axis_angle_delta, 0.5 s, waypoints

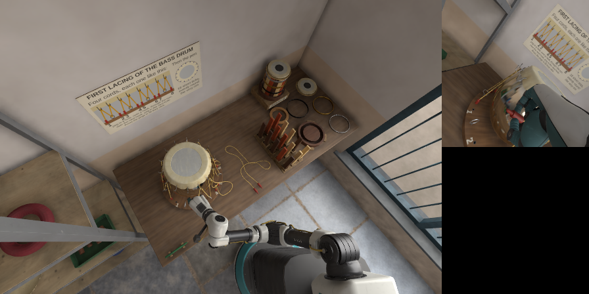R 516 -415 251, 15 -25 -96, 63 -73 29, 2, tips 18 34 106, 18 57 108, 6 45 63, -10 43 56, -22 41 51. Base. Camera 437 -241 1405, -6 -38 -92, -100 7 3

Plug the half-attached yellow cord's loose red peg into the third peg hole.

position: 0.1 1.8 -3.2; rotation: -0.10 0.59 0.80 33.6; gripper: 0.0; thumb: 0.1 0.7 -0.4; index: 0.2 -1.0 -0.6; middle: 0.0 0.0 0.0; ring: 0.0 0.0 0.0; little: 0.0 0.0 0.0
base: 0.0 0.0 0.0
